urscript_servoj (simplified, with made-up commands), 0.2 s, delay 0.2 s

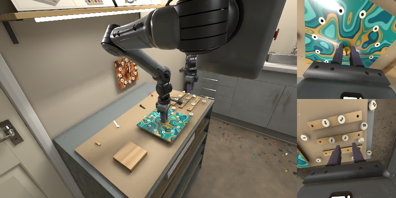R joints 79 69 -124 122 -52 -25 -46, 282 -342 104, 0 0 -100, 1 -100 0, 36. L joints 83 -5 -134 100 -48 -14 -156, 291 -3 60, 0 0 -100, -19 98 0, 25. Torso joints 766. Base. Camera -86 584 633, 55 -66 -52, -79 -61 -7
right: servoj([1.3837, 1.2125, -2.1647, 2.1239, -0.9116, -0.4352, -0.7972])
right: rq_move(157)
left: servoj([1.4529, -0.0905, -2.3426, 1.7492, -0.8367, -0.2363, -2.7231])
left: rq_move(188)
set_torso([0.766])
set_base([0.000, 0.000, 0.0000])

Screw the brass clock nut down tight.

left: rq_move(147)
